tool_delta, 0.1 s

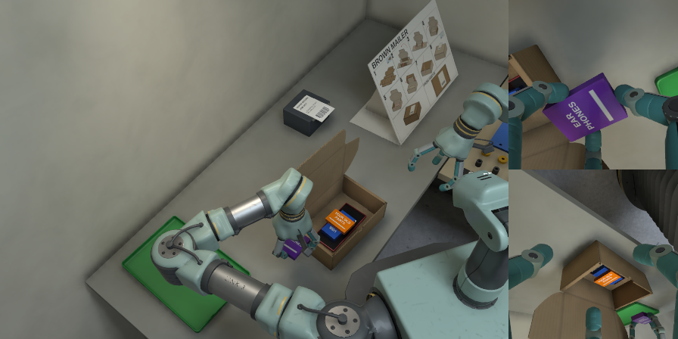R 383 1019 800, -34 94 -5, -51 -22 -83, 88, tips 0 -52 147, 45 26 147, -45 26 146. L 13 1085 633, -1 100 0, -66 -1 -75, 52, tips 0 32 146, 31 -18 146, -30 -18 146. Base. Camera 1208, -6 77 63, 100 8 0

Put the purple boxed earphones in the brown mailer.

R500500500500500500501t500500500i501500499m500500500 L517420500501500505485t500492498i486507496m514505496 B500500500
